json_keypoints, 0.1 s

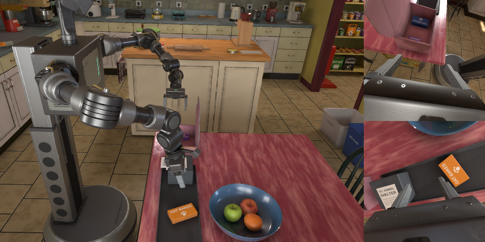R 564 -373 116, 24 10 -96, -4 -99 -11, 70. L 511 230 122, 2 -75 -67, -100 -2 0, 110. Base. Camera 553 -1214 832, 0 88 -48, 100 2 3
{"right": {"points": [534.2, -384.7, 231.5, 565.3, -328.4, 120.7, 561.8, -417.8, 110.8]}, "left": {"points": [508.7, 319.9, 202.1, 446.2, 228.9, 121.9, 575.9, 231.9, 122.3]}, "base": [0.0, 0.0, 0.000]}

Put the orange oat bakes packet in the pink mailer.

{"right": {"points": [531.2, -425.5, 230.9, 557.3, -368.2, 119.2, 569.3, -457.2, 112.7]}, "left": {"points": [508.8, 320.5, 201.6, 446.1, 229.5, 121.5, 575.9, 232.5, 121.8]}, "base": [0.1, 0.0, 0.000]}
